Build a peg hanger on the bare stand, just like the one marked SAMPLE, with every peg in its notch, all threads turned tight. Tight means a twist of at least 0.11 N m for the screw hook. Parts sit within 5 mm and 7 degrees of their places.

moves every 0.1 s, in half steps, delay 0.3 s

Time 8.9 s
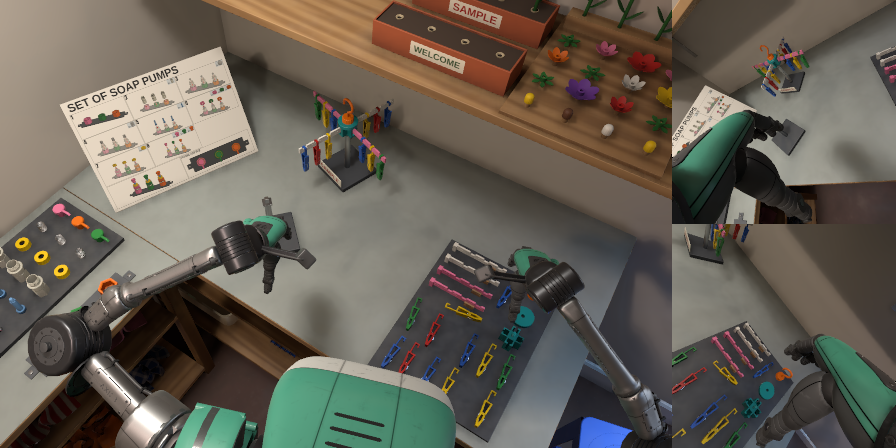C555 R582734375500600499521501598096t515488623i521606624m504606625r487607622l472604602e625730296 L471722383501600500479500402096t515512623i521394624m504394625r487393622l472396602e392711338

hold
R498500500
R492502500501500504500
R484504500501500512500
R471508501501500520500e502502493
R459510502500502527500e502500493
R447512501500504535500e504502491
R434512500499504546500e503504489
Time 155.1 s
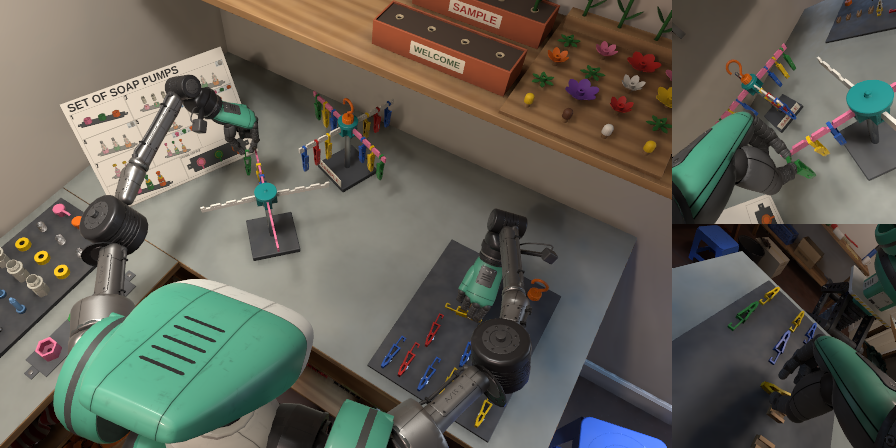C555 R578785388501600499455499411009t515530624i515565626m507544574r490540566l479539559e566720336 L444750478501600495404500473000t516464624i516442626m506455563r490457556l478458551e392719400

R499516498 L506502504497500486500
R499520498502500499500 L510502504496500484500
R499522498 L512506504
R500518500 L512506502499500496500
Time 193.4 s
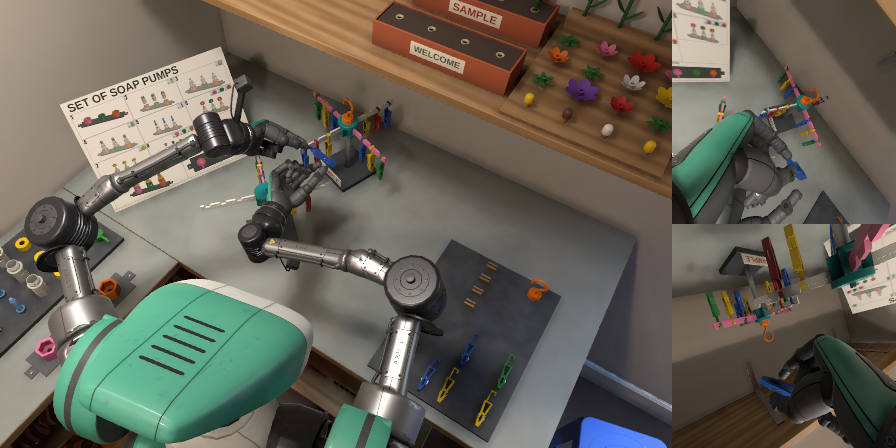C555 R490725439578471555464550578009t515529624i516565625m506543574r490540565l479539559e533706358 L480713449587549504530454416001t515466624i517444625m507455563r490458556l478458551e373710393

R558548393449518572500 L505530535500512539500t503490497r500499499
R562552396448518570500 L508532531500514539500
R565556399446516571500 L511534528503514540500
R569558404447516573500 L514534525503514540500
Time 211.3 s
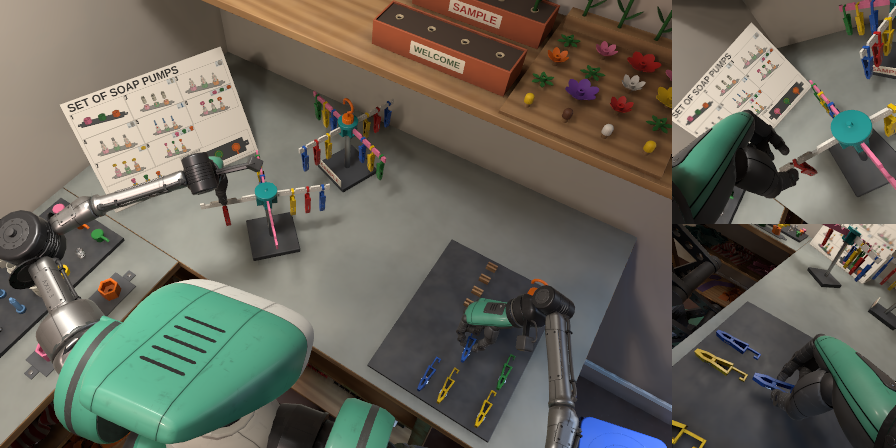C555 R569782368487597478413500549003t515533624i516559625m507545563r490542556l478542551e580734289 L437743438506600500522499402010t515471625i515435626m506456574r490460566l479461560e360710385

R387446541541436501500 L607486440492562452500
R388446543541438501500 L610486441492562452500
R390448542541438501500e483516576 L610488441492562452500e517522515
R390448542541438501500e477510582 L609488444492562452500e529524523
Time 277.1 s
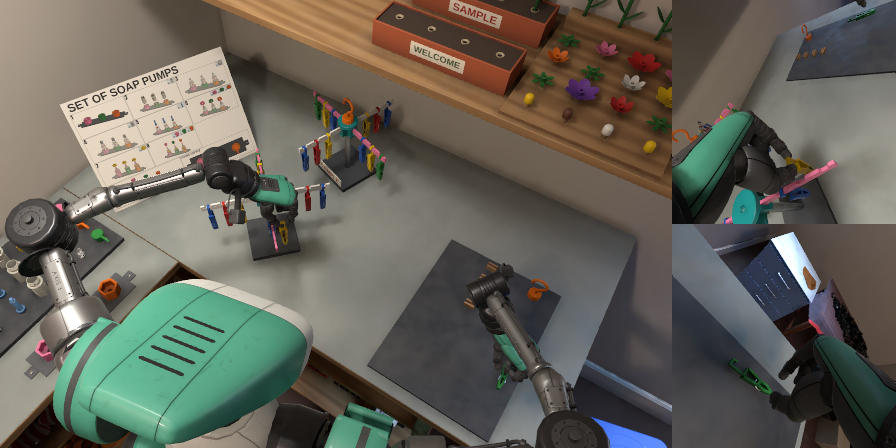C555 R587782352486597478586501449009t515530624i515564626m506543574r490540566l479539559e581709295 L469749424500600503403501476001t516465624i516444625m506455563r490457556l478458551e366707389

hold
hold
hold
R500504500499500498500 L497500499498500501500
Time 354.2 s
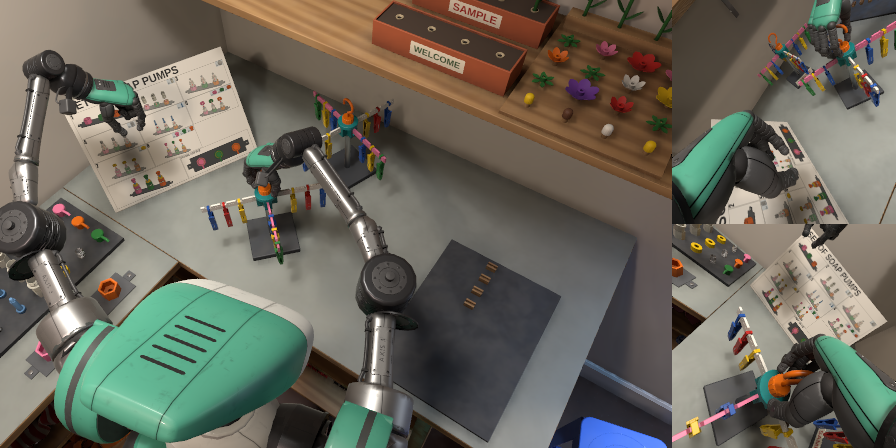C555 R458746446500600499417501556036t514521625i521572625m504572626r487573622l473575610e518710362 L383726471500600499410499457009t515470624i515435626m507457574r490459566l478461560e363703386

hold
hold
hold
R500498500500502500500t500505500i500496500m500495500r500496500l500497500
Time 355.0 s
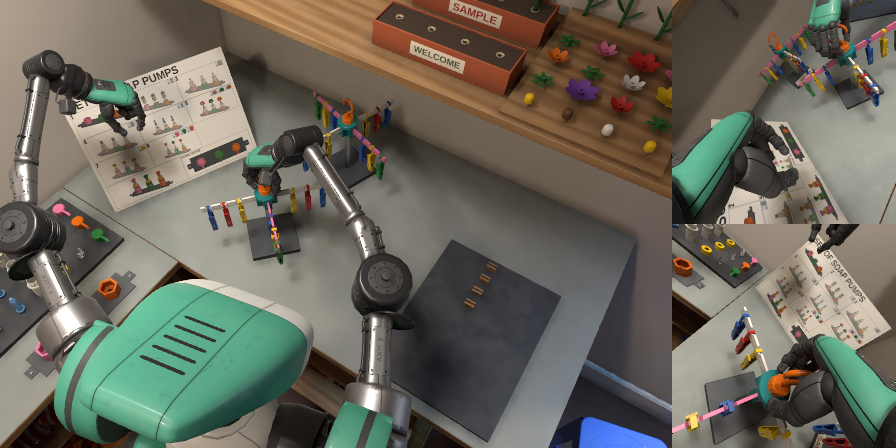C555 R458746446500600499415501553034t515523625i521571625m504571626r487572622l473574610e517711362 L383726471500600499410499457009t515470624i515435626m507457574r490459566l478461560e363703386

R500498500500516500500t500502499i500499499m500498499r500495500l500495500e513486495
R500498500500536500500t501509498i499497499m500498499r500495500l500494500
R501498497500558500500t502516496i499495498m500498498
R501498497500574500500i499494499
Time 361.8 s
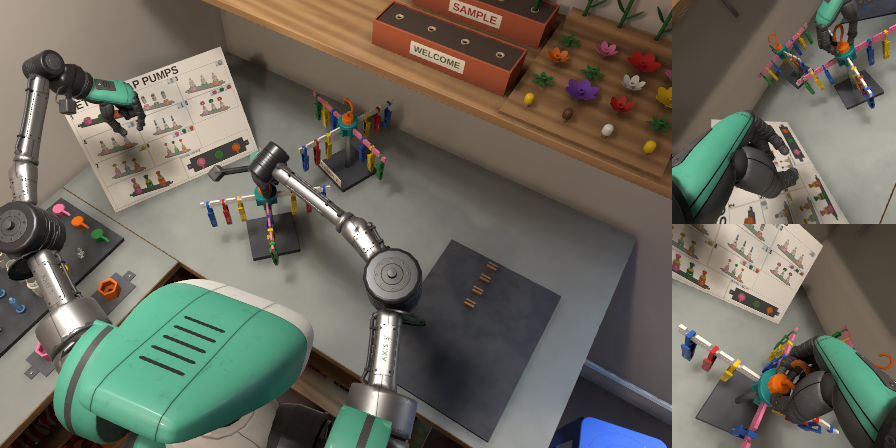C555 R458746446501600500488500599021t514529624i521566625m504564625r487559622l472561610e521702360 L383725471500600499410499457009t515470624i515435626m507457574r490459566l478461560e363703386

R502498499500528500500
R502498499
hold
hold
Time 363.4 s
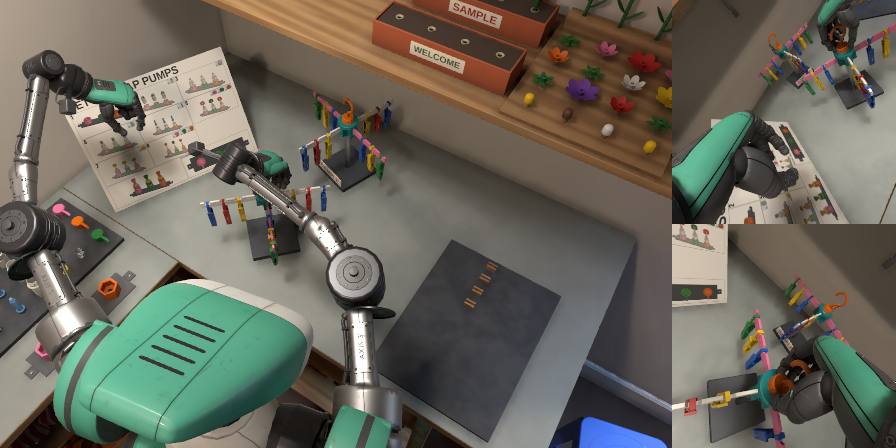C555 R458746446500600500545500590021t514529624i521565626m503564625r487558622l472560610e507703362 L383726471500600499410499457009t515470624i515435626m507457574r490459566l478461560e363703386

R499498498499470498500t500499500i500501500m500502500r500502500l500502500
R499498498500446500500t500499500i500502500m500502500r500503500l500503500
R499498498500424500500t500498500i500502500m500503500r500503500l500503500
R501498497500412500500t500494500i500506500m500507500r500508500l500508500
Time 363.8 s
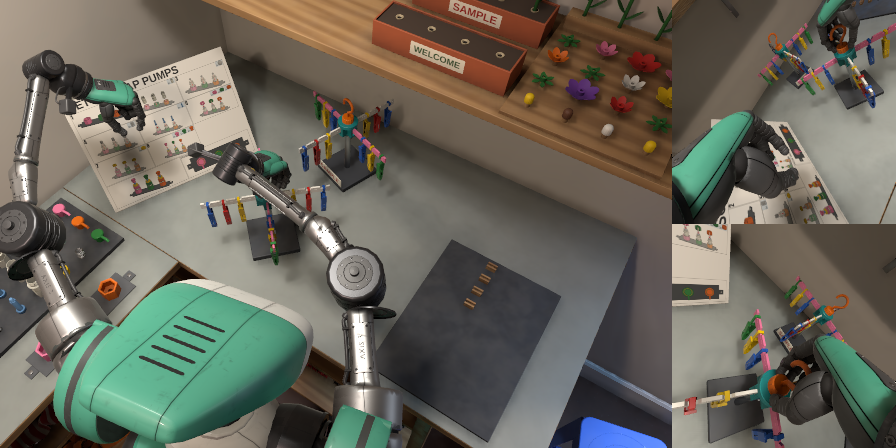C555 R458746446501600501540499591023t514527624i521566626m504564625r487559622l472560610e508703362 L383726471500600499410499457009t515470624i515435626m507457574r490459566l478461560e363703386

R501500497498408501500i500504500m500506500r500511500l500510500
R502500499499408503500t500497500l501510500e539518495
R500500500499412503500e516512498
R500500500501416502500e495508504
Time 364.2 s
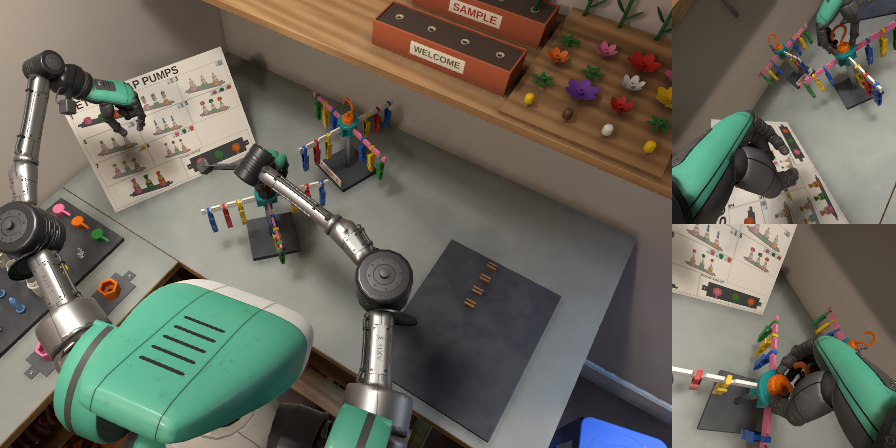C555 R458746446502600500495500600029t514524624i521569626m504568626r487563622l472565610e520706361 L383726471500600499410499457009t515470624i515435626m507457574r490459566l478461560e363703386

R497502499498420501500e472506505
R500500500501438502500
R500500500501458502500
R502500499500480500500
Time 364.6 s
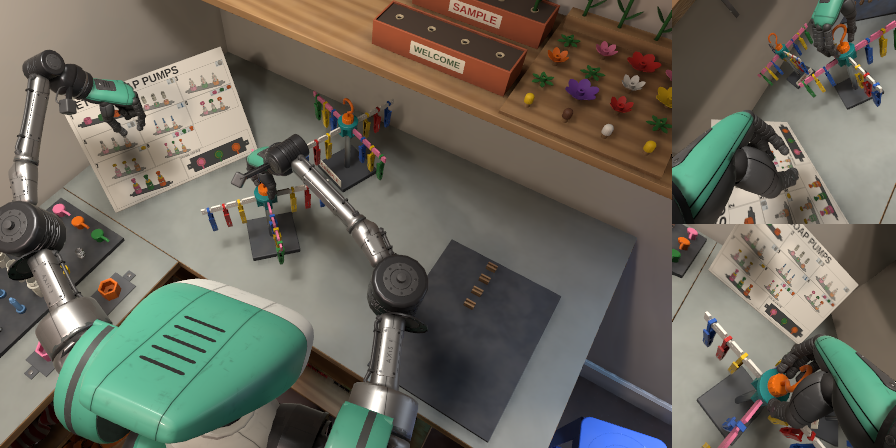C555 R458746446501600499443501582036t514521624i521572626m504572626r487572622l473574610e523710361 L383726471500600499410499457009t515470624i515435626m507457574r490459566l478461560e363703386

R499500498500492500500
hold
R500500500
hold
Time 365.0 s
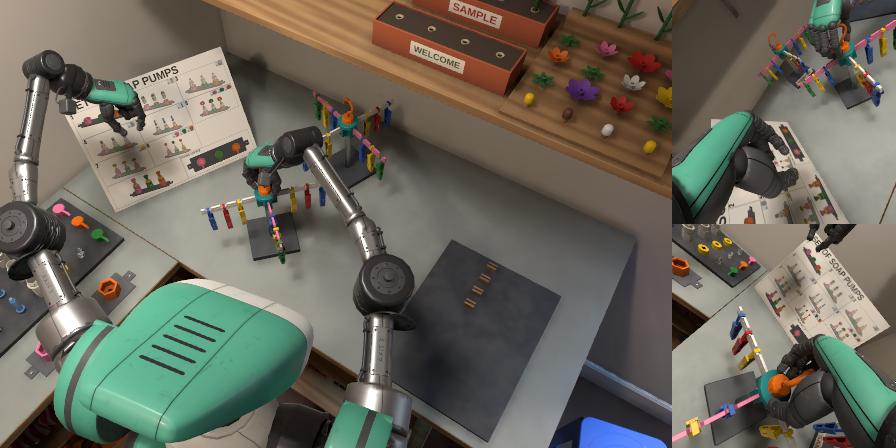C555 R458746446500600499416500554036t514521624i521572626m504572626r487572622l473575610e518711362 L383726471500600499410499457009t515470624i515435626m507457574r490459566l478461560e363703386

Rm501500500
hold
hold
hold
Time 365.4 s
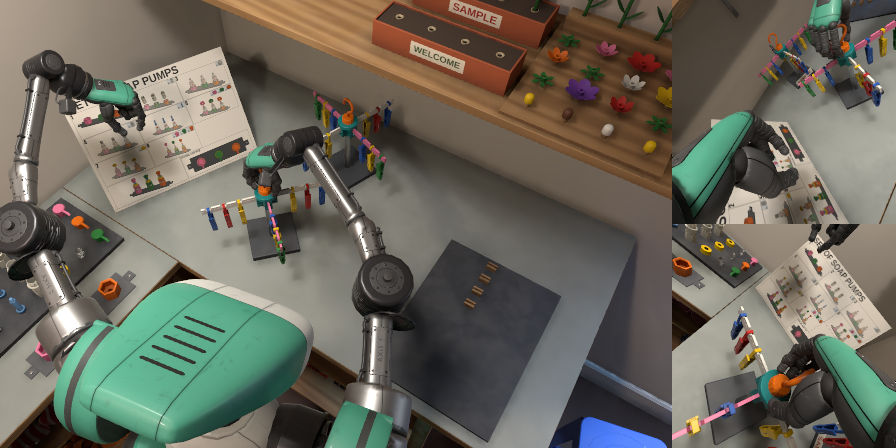C555 R458746446500600499415500553036t514521624i521572626m504572625r487572622l473575610e518711362 L383726471500600499410499457009t515470624i515435626m507457574r490459566l478461560e363703386

hold
Rm500499500
hold
hold
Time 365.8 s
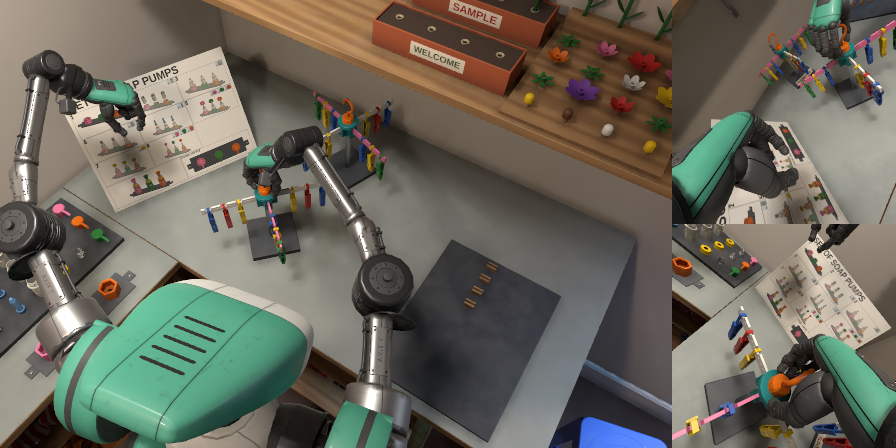C555 R458746446500600499415500553036t514521624i521572626m504572625r487572622l473575610e518711362 L383726471500600499410499457009t515470624i515435626m507457574r490459566l478461560e363703386

hold
R500498500500502500500t501504500i500495500m499496500r500496500l500498500
R500498500500504500500t501505500i500494500m499495500r500495500l500497500
R502498499500506500500t500505500i500493500m500495500r500495500
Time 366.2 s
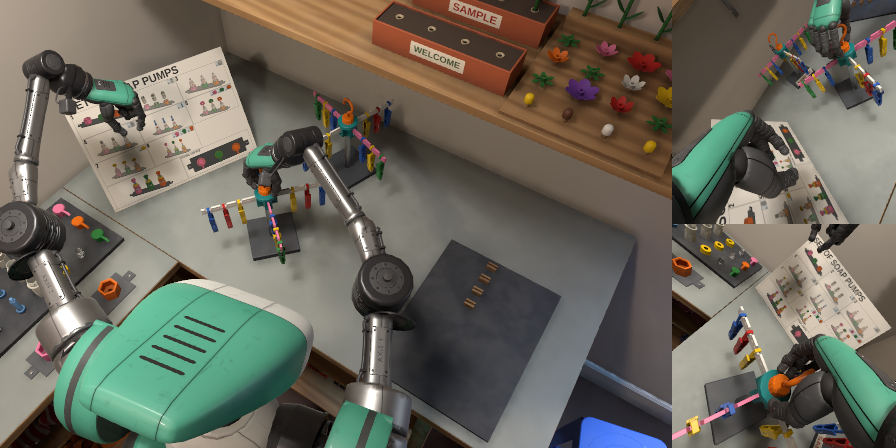C555 R458746446500600499415501553035t514521624i521572626m504571625r487572622l473575610e518711362 L383726471500600499410499457009t515470624i515435626m507457574r490459566l478461560e363703386

R502500499500508500500t500504500i500493500m500495500r500495500l500496500
R500500500500510500500t500504500i500498500m500495500r500495500
R500500500500516500500t500499500m500495500r500495500l500496500
R501500497499536498500t501504499i500494498m500499499r500493500l500493500e525478492
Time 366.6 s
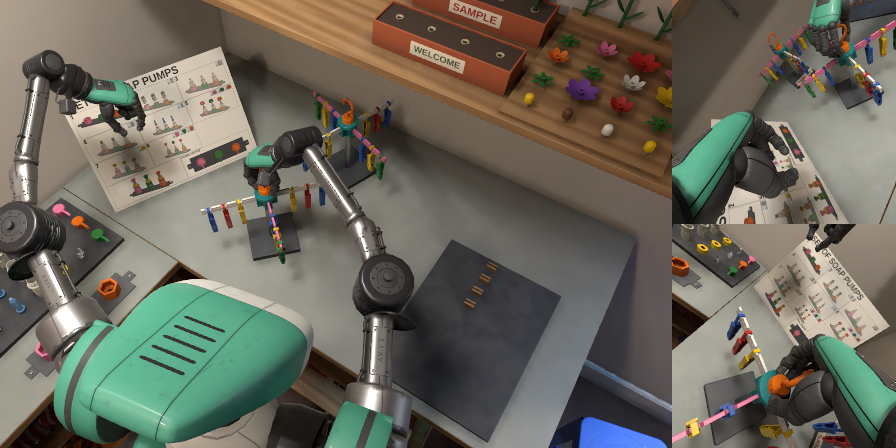C555 R458746446500600499417500555026t515525624i521567626m504567625r487568622l473572610e518711362 L383726471500600499410499457009t515470624i515435626m507457574r490459566l478461560e363703386

R501498497499556498500t501511497i499491497m500498498l500491500
R501498497500574500500t502518495i499489497m500497498
R499498498502584499500t502518495i499489497e505466491
R500498500502590499500m501496498e483480500
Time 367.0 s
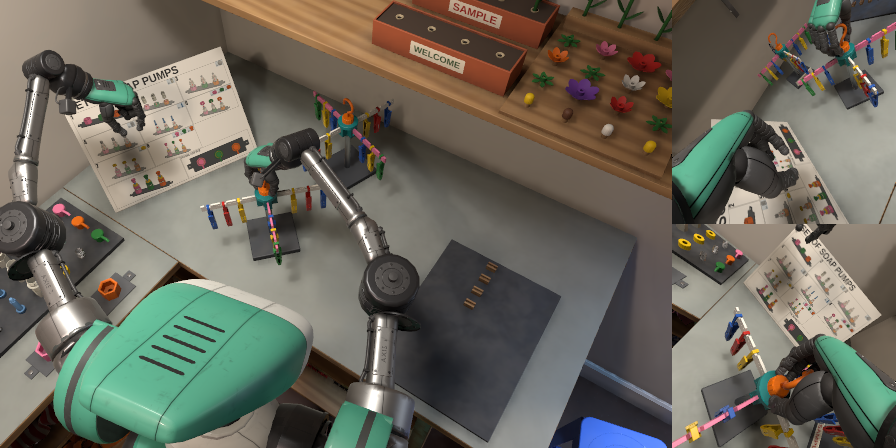C555 R458746446500600499425501566024t515525625i521565626m504564626r487561622l473567610e521709362 L383726471500600499410499457009t515470624i515435626m507457574r490459566l478461560e363703386

R500498500500594500500i499488497
R500498500501598502500m501495498e444500510
R500498500500596500500
R500498500500576500500
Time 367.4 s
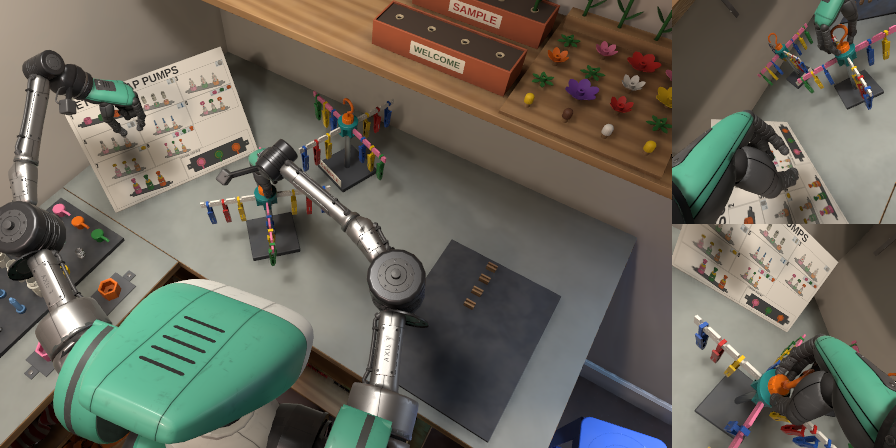C555 R458746446501600500472501596022t515528624i521565626m504565625r487558622l473560610e523703360 L383726471500600499410499457009t515470624i515435626m507457574r490459566l478461560e363703386

R500498500500552500500
R502498499500528500500
hold
hold
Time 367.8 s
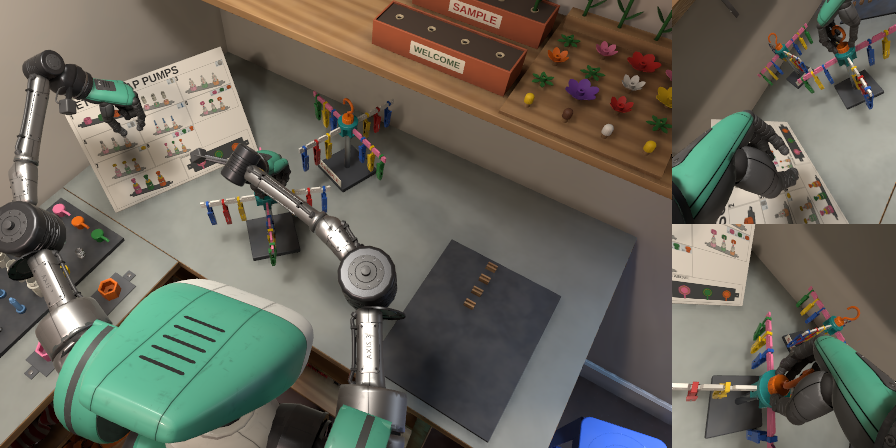C555 R458746446501600500534500594022t514528624i521565626m504565625r487558622l473560610e510703361 L383726471500600499410499457009t515470624i515435626m507457574r490459566l478461560e363703386

hold
hold
hold
hold
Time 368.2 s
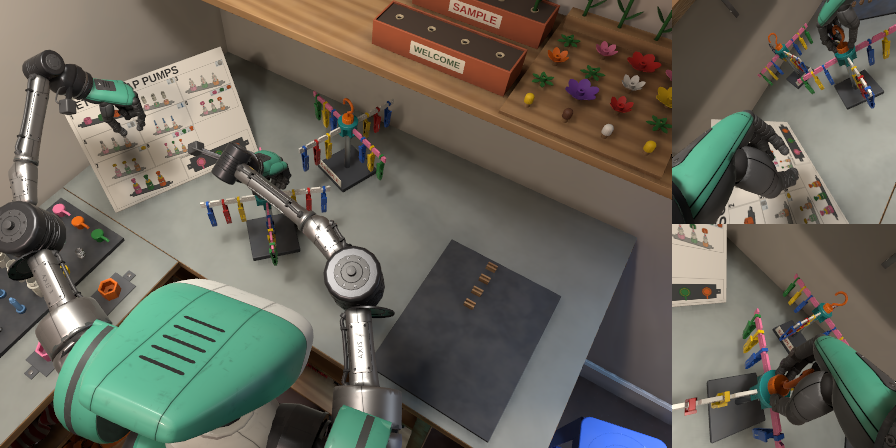C555 R458746446501600500545500589022t514528624i521565626m504564625r487558622l473560610e506703361 L383726471500600499410499457009t515470624i515435626m507457574r490459566l478461560e363703386

hold
hold
hold
hold
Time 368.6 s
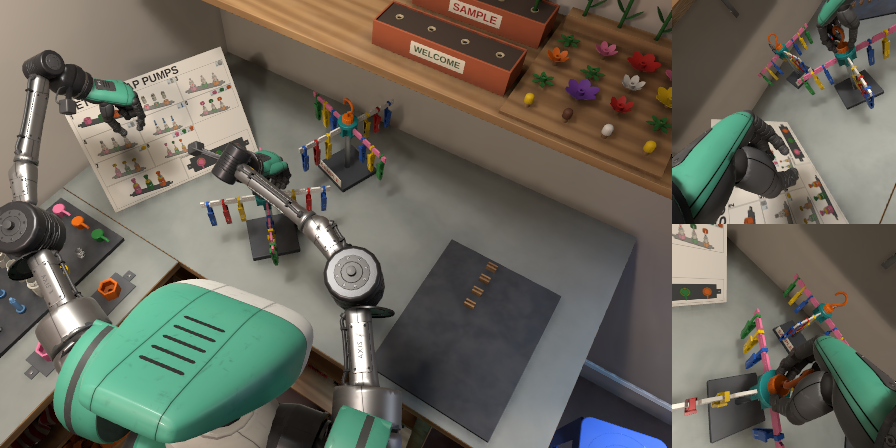C555 R458746446501600500545500589022t514528624i521565626m504564625r487558622l473560610e506703361 L383726471500600499410499457009t515470624i515435626m507457574r490459566l478461560e363703386

hold
hold
hold
Rt502511498i500492498m500497499
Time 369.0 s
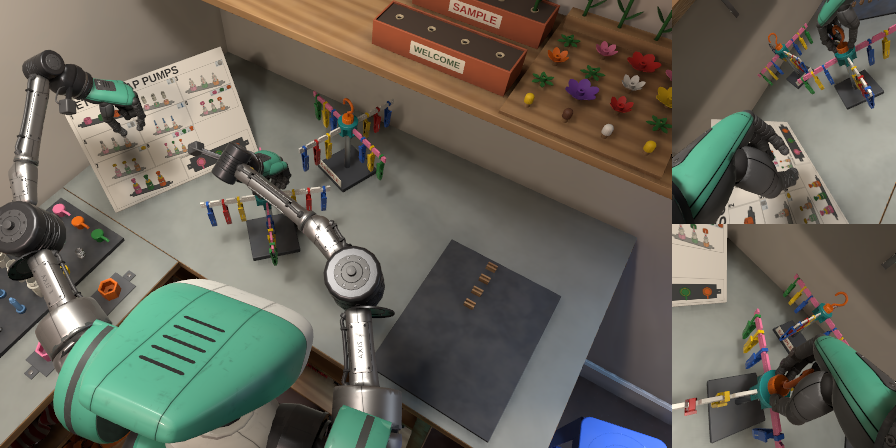C555 R458746446501600500545500589022t514528624i521565626m504564625r487558622l473560610e506703361 L383726471500600499410499457009t515470624i515435626m507457574r490459566l478461560e363703386

R500498500502496499500t500502500i500498500m500499500
R500498500502484499500t500499500i500501500m500501500r500501500l500501500
R499498498500470500500t500499500i500502500m500502500r500502500l500502500
R499498498500446500500t500499500i500502500m500503500r500503500l500503500e555500497
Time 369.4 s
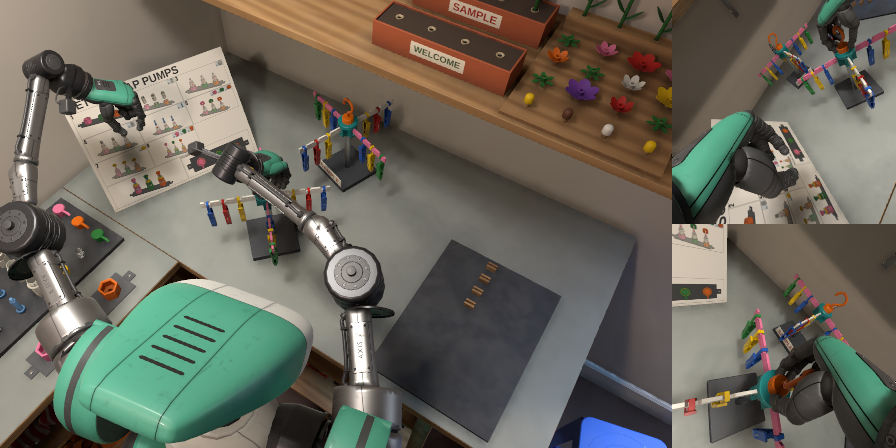C555 R458746446501600500545500589022t515528624i521565626m504565625r487558622l473560610e506703361 L383726471500600499410499457009t515470624i515435626m507457574r490459566l478461560e363703386

R501500497500424500500t500498500i500502500m500503500r500503500l500503500
R501500497500410500500t500494499i500507499m500505500r500509500l500508500
R501500497498408501500i500506499r500511500l501509500
R500500500498410501500t500498500i500503499r500510500l500509500
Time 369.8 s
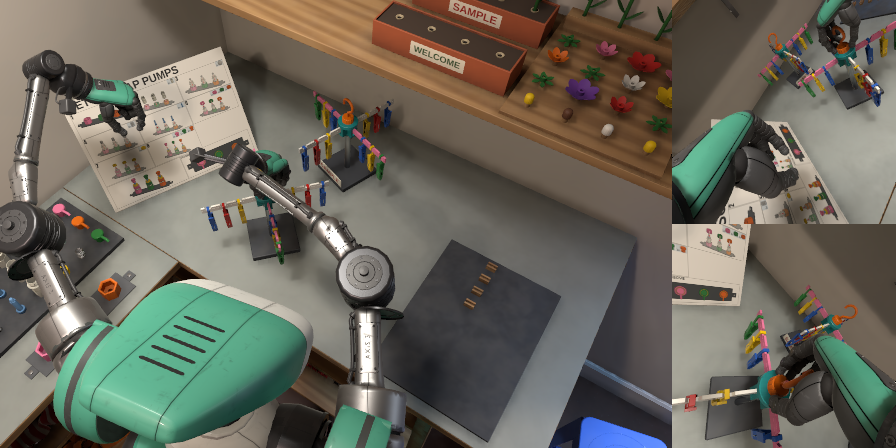C555 R458746446501600500525499597026t515525625i522567626m504567625r487559622l473562610e513703361 L383726471500600499410499457009t515470624i515435626m507457574r490459566l478461560e363703386

R500502500498412501500l500506499e513526501
R502502499500414500500e498510501
R502498499501420502500e478502504
R500498500501438502500
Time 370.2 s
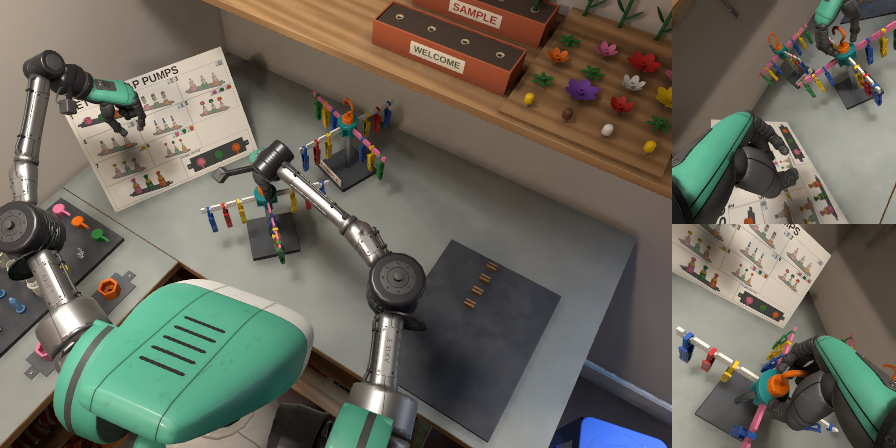C555 R458746446501600499463501593037t514520624i522573625m504571625r487570622l473571610e523708361 L383726471500600499410499457009t515470624i515435626m507457574r490459566l478461560e363703386

R497500499501460502500
R499502498500480500500
hold
hold
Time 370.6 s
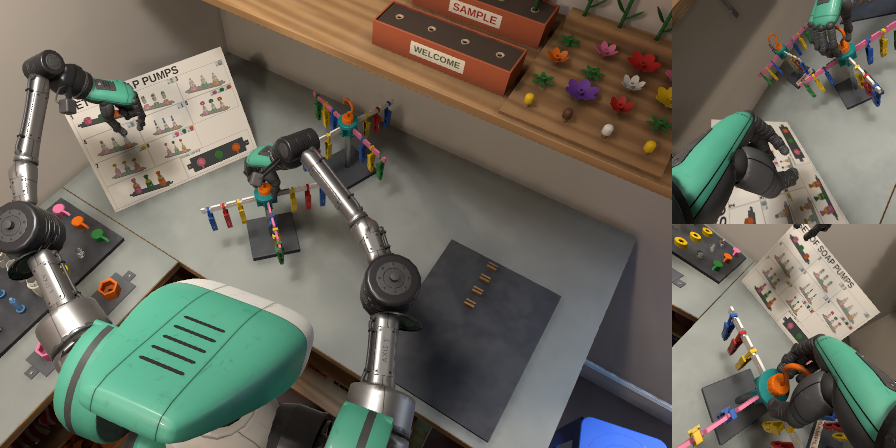C555 R458746446500600499421501561035t515521624i522572625m504571625r487572622l473574609e520710362 L383725471500600499410499457009t515470624i515435626m507457574r490459566l478461560e363703386

hold
hold
hold
hold
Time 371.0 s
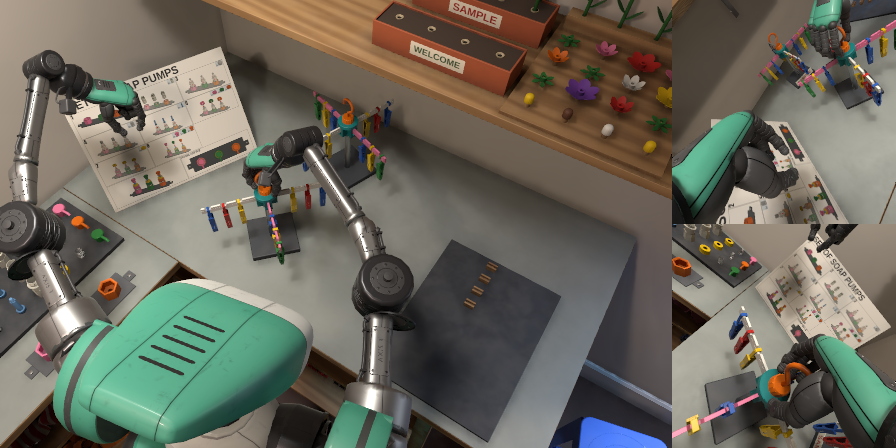C555 R458746446500600499416501554035t515521624i522572625m504571625r487572622l473574609e518711362 L383726471500600499410499457009t515470624i515435626m507457574r490459566l478461560e363703386

hold
Rt500505500i499496500m500496500r500496500l500496500
R500500500500502500500t500506500i499495500m500495500r500495500l500495500e502492499
R501500502500506500500m500495500r500495500l500495500
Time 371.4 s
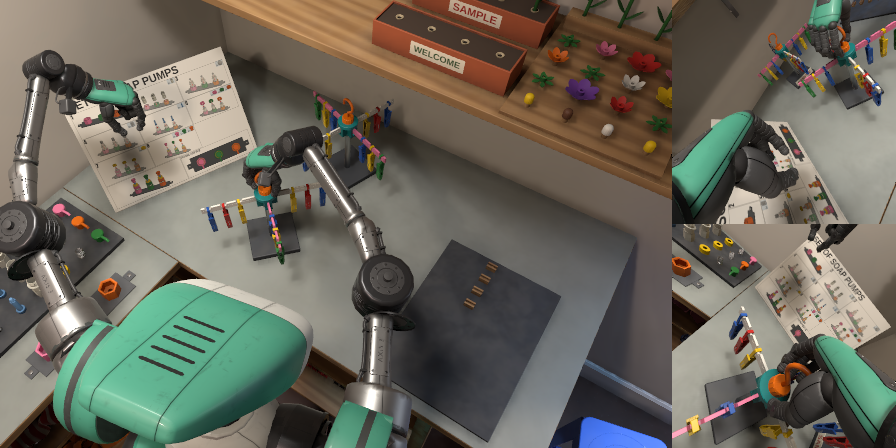C555 R458746446500600499416501554035t515521624i522572625m504571625r487572622l473574609e518711362 L383726471500600499410499457009t515470624i515435626m507457574r490459566l478461560e363703386

R501498502500508500500t500505500i500495500m500495500r500495500l500495500
R500498500500510500500t500499500i500495500m500495500r500495500l500495500
R499498498500516500500t500499500i501500500m500495500r500495500l500495500
R500498500500536500500t500502500i500499500m500499500r500495500l500495500
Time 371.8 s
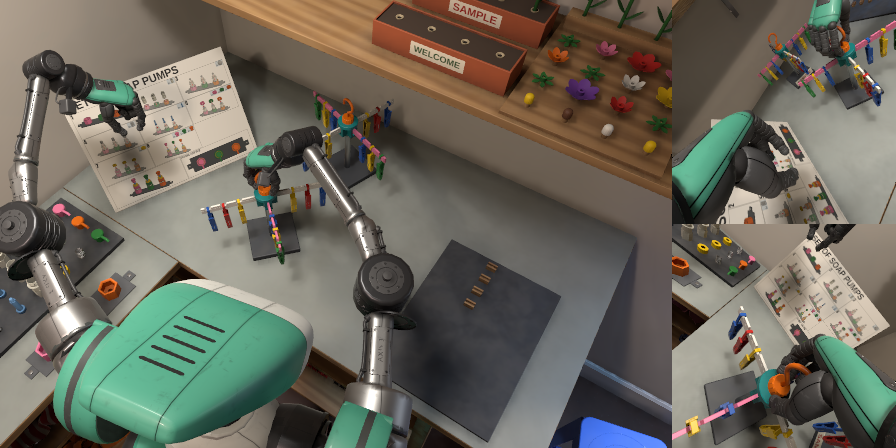C555 R458746446500600499417501555026t515526624i521568625m504567625r487568622l473570609e518710362 L383726471500600499410499457009t515470624i515435626m507457574r490459566l478461560e363703386

R499498498502558499500t501510498i500496499m500500499r500496500l500496500
R501498497502574499500t502517496i499492498m500498499
R499498496500584500500t502519495i499491497m500496498e503464492
R497498499500592500500i499490497m500495498e480480499
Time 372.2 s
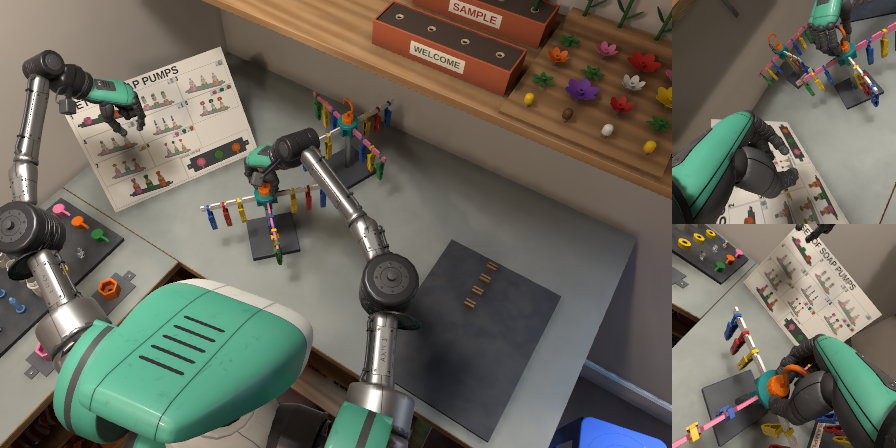C555 R458746446500600499425501566025t514525625i521566626m504563626r487562622l473564609e521709362 L383726471500600499410499457009t515470624i515435626m507457574r490459566l478461560e363703386

R498498501500596500500t502516495i500489497e461492505
R500496500500598500500t503516495
R501496502500594500500
R501496502502576499500e428506507
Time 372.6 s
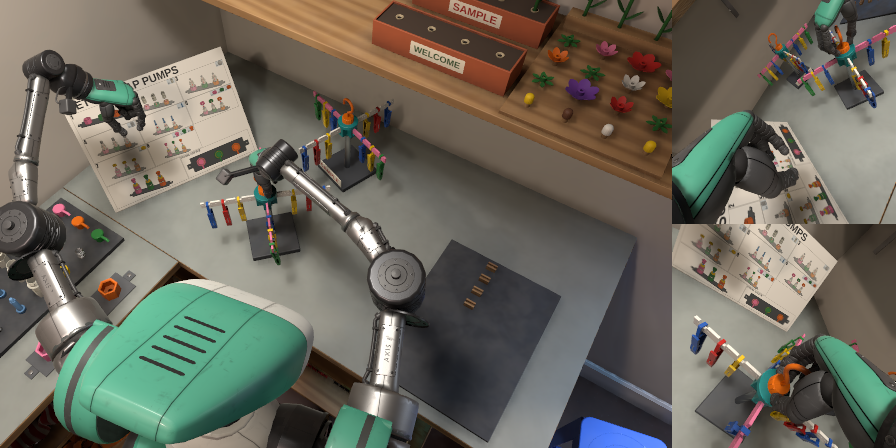C555 R458746446501600500465501594021t514529624i521566626m504564625r487559622l472562609e523703360 L383725471500600499410499457009t515470624i515435626m507457574r490459566l478461560e363703386

R500498500502554499500
R502498499500530500500
hold
hold
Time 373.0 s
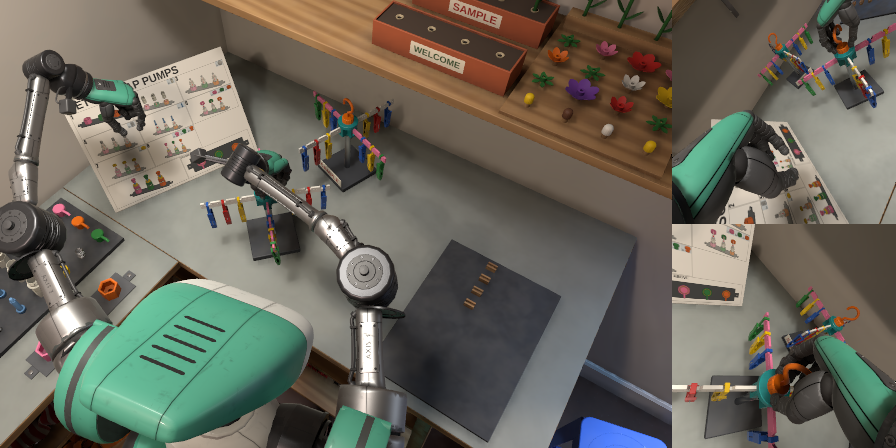C555 R458746446501600500534499594021t514529624i522566626m504564625r487559622l472561609e510702361 L383726471500600499410499457009t515470624i515435626m507457574r490459566l478461560e363703386

hold
hold
hold
hold
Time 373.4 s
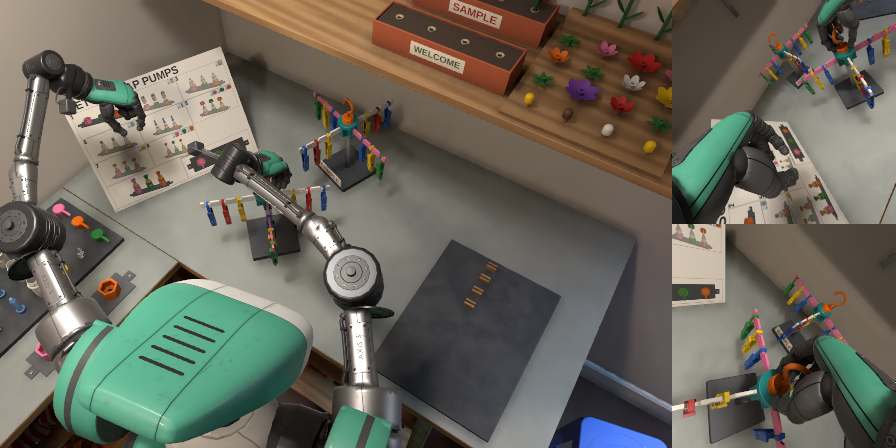C555 R458746446501600500546499589021t514529624i522566626m504564625r487559622l472561609e506703361 L383726471500600499410499457009t515470624i515435626m507457574r490459566l478461560e363703386

hold
hold
hold
R500498500500498500500t503513497i499492498
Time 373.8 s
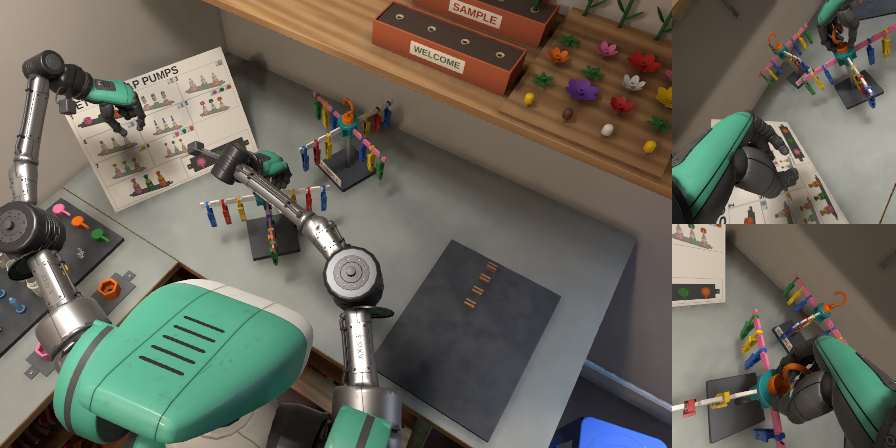C555 R458746446501600500546499589021t514529624i522566626m504564625r487559622l472561609e506703362 L383726471500600499410499457009t515470624i515435626m507457574r490459566l478461560e363703386

R500498500500496500500t501505499i499497499m500498499
R500498500500484500500t500499500i500501500m500501500
R500498500500470500500t500499500i500501500r500502500l500502500
R499498498500446500500t500499500i500502500m500502500r500503500l500503500
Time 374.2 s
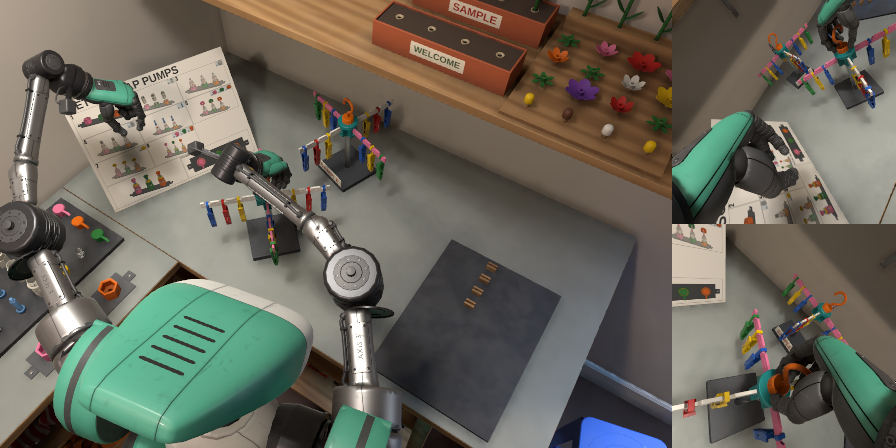C555 R458746446501600500545499589021t514529624i522566626m504564625r487559622l472561609e506703362 L383726471500600499410499457009t515470624i515435626m507457574r490459566l478461560e363703386

R499498498500424500500t500498500i500502500m500503500r500504500l500503500
R501498497500412500500t500495500i500505500m500506500r500506500l500506500
R501500497500408500500t500494500i500504500m500507500r500510500l500510500
R501502497499410503500t501496500m500504500e538522498
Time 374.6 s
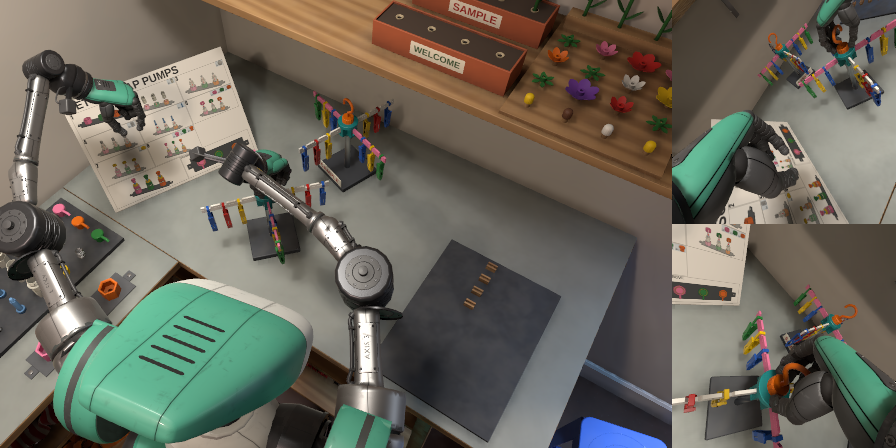C555 R458746446501600500526500597025t514526625i522568626m504565625r487561622l472563609e512704362 L383726471500600499410499457009t515470624i515435626m507457574r490459566l478461560e363703386

R502502499499412503500t501499500i499500500e517514500
R503500501501416502500e497508503
R500500500501420502500t500501500e478506504
R498500501501438502500
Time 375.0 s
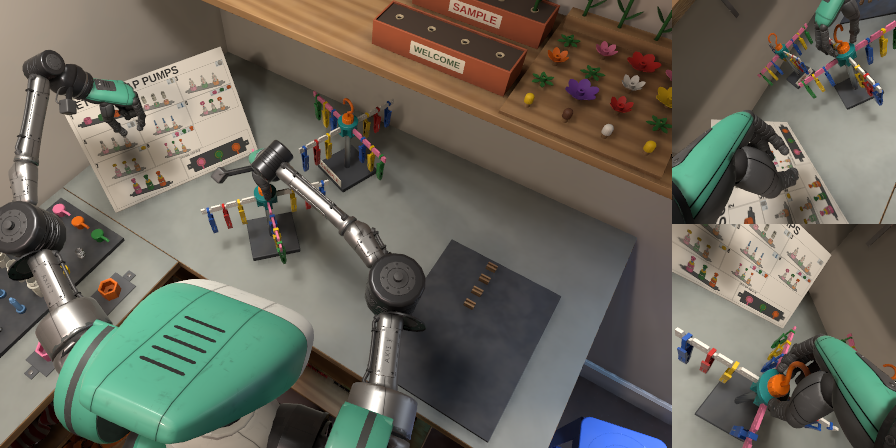C555 R458746446501600499464501593036t514521625i522572626m504572625r487570622l472572609e523709361 L383726471500600499410499457009t515470624i515435626m507457574r490459566l478461560e363703386

R500500500500460500500
R499500498500480500500
hold
hold
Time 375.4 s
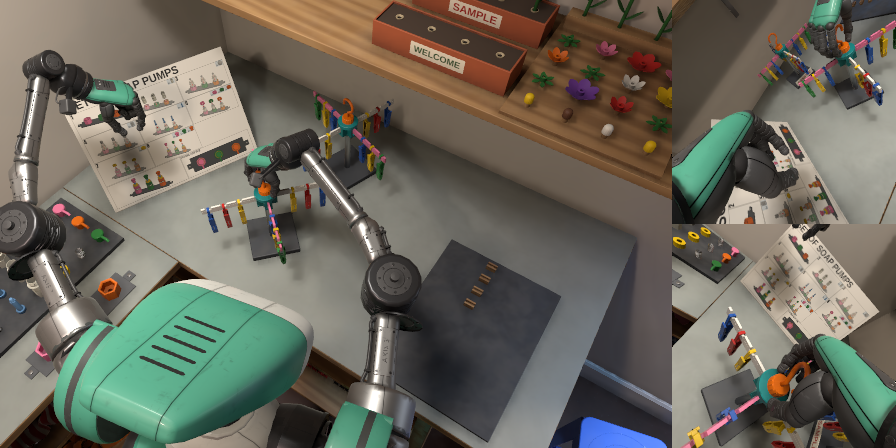C555 R458746446500600499421500562035t515522625i521572626m504572625r487572622l472574609e520710362 L383726471500600499410499457009t515470624i515435626m507457574r490459566l478461560e363703386

hold
hold
hold
hold
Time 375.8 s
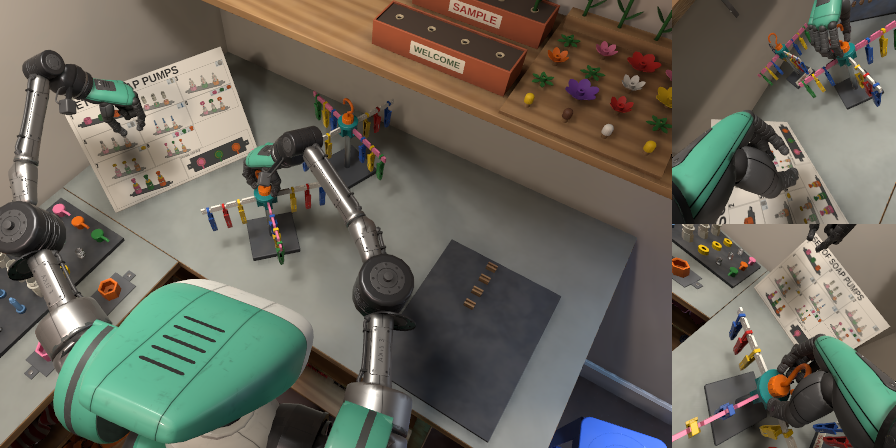C555 R458746446500600499416500554035t515522625i521572626m504572625r487572622l472574609e518711362 L383726471500600499410499457009t515470624i515435626m507457574r490459566l478461560e363703386

hold
hold
hold
hold
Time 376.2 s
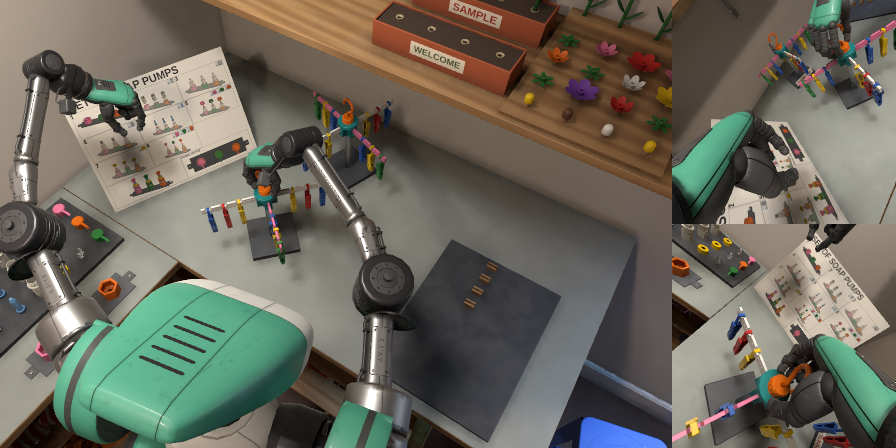C555 R458746446500600499416500554035t515522625i521572626m504572625r487572622l472574609e518711362 L383726471500600499410499457009t515470624i515435626m507457574r490459566l478461560e363703386

hold
hold
hold
Rt500502500i500497500m500498500r500498500l500498500
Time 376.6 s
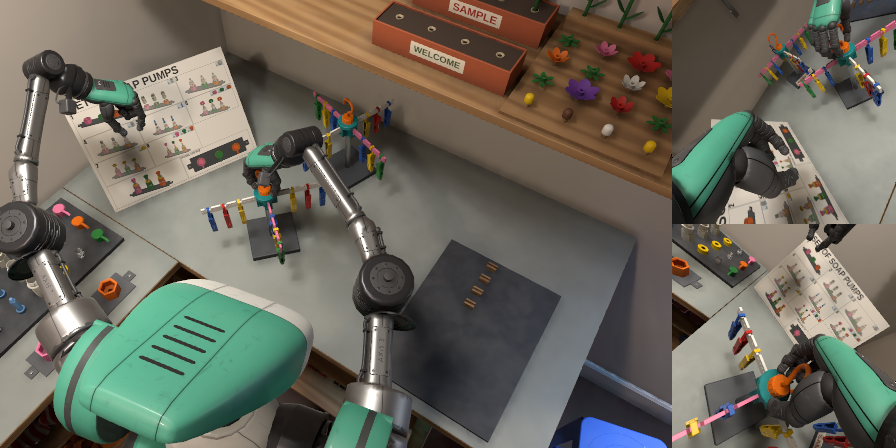C555 R458746446500600499416500554035t515522625i521572626m504572625r487572622l472574609e518711362 L383726471500600499410499457009t515470624i515435626m507457574r490459566l478461560e363703386

R500500500500502500500t500506500i500494500m500495500r500495500l500494500
R500500500500506500500i500494500m500495500r500495500
R502498499500508500500t500505500i500494500m500495500r500495500l500495500
R502498499500510500500t500500499i500493500m500495500r500495500l500495500
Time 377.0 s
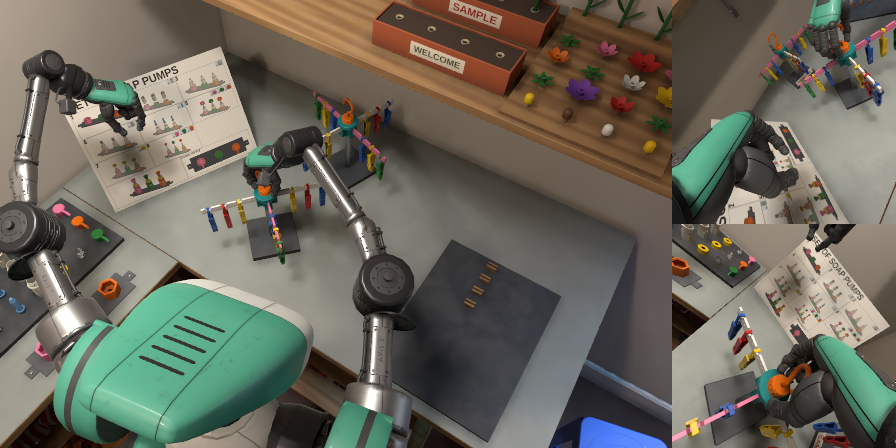C555 R458746446500600499416500554034t515522625i521571626m504572625r487572622l472574609e518711362 L383726471500600499410499457009t515470624i515435626m507457574r490459566l478461560e363703386

R502500499500516500500i500498500m500495500r500495500l500495500
R500500500499536498500i500499499m500494500r500495500l500495500e521482494
R501498497499556498500t500502500i500495499m500499500r500493500l500494500
R501498497502574499500t501508499i500492498m500499499
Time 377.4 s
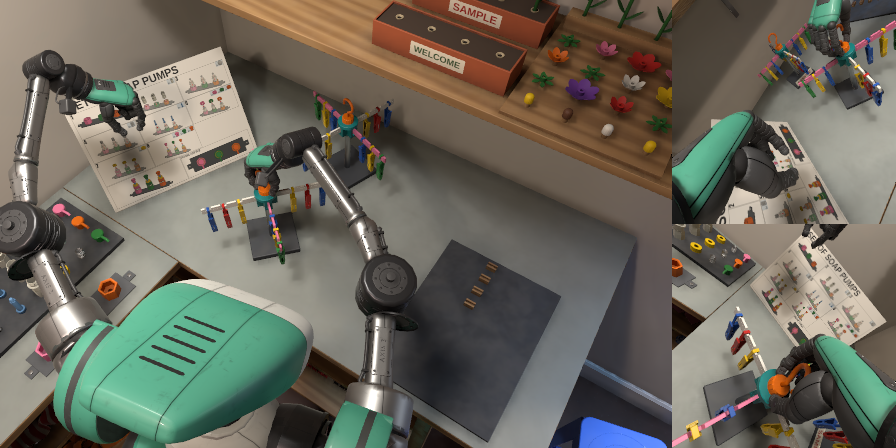C555 R458746446500600499419500559025t515526625i521566626m504566626r487565622l472567609e519711362 L383726471500600499410499457009t515470624i515435626m507457574r490459566l478461560e363703386

R499498498500584500500t501515497i499489497m500498498
R500498500500592500500t502518495i499488496m501495497e481474497
R500498500500596500500e461490505
R500498500502598499500i499487497m500494498l500499500e442506510
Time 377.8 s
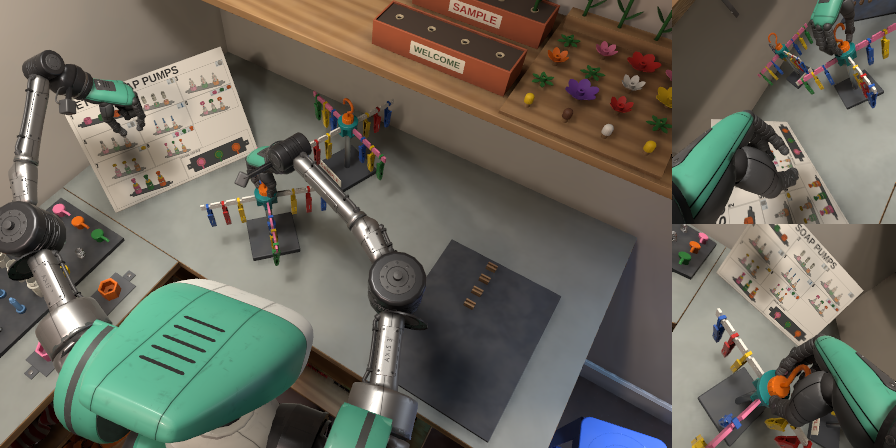C555 R458746446501600499445501583023t515526624i521564626m504564626r487558622l472560609e524705360 L383726471500600499410499457009t515470624i515435626m507457574r490459566l478461560e363703386

R500498500500594500500
R500498500500576500500i499487496
R502498499502552499500
R502498499502528499500
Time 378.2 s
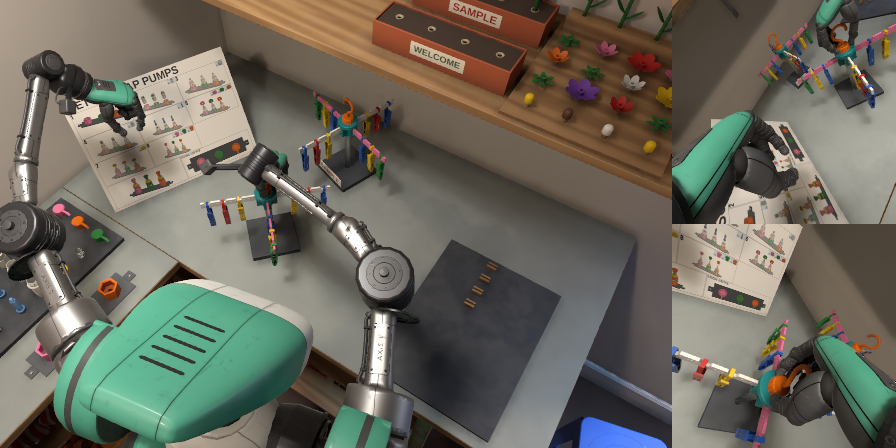C555 R458746446501600500507500600021t514528624i521564626m504564625r487557622l472559609e517703361 L383726471500600499410499457009t515470624i515435626m507457574r490459566l478461560e363703386

hold
hold
hold
hold
